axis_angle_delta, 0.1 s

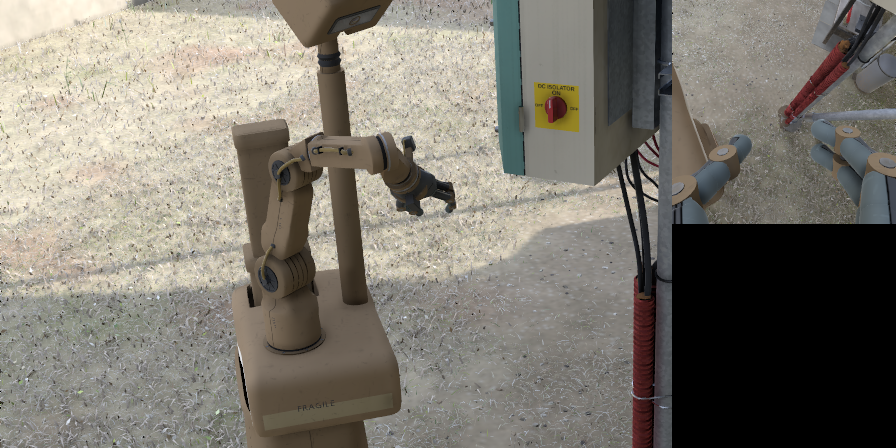R 157 271 1231, -53 47 -70, 40 87 29, 41, tips 0 -30 122, 10 25 123, -10 25 123. Camera 1843 -97 1969, -91 10 -40, 16 98 -10

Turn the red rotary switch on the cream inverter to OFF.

position: -1.8 3.6 1.3; rotation: 0.46 0.86 -0.21 9.4; gripper: 3.1; thumb: 0.0 0.4 0.0; index: 0.0 -0.1 0.0; middle: 0.0 -0.1 0.0
